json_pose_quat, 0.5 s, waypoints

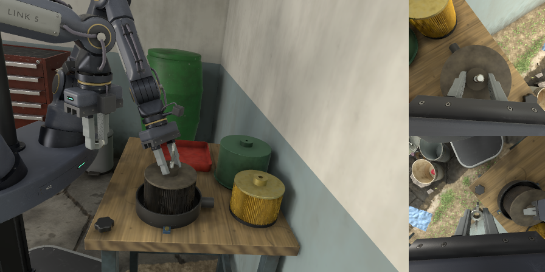R 362 -128 257, 0 0 -100, 30 96 0, 22. L 486 35 137, 47 -18 -87, -36 -93 0, 41. Base. Camera 692 -620 526, -17 91 -38, 97 23 12
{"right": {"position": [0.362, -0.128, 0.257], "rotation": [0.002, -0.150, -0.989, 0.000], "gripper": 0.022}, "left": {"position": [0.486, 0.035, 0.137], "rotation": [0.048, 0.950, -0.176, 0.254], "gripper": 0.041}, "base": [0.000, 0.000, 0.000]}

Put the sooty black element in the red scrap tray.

{"right": {"gripper": 0.000}, "left": {"position": [0.487, 0.035, 0.164], "rotation": [0.047, 0.950, -0.176, 0.254], "gripper": 0.031}}
